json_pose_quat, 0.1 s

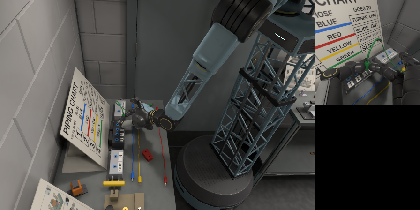R 739 -27 137, 49 -70 -52, -82 -57 -1, 6, tips 0 -17 158, 30 95 176, 0 12 160, -30 94 176. Camera 958 721 955, -34 -65 -68, -92 38 9
{"arm": {"position": [0.739, -0.027, 0.137], "rotation": [0.223, 0.770, -0.407, 0.438], "gripper": 0.006, "thumb": [0.000, -0.017, 0.158], "index": [0.030, 0.095, 0.176], "middle": [0.000, 0.012, 0.160], "ring": [-0.030, 0.094, 0.176]}}

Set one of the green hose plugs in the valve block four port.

{"arm": {"position": [0.753, -0.060, 0.115], "rotation": [0.253, 0.746, -0.384, 0.481], "gripper": 0.000, "thumb": [0.000, -0.007, 0.152], "index": [0.030, 0.094, 0.176], "middle": [0.000, -0.005, 0.150]}}
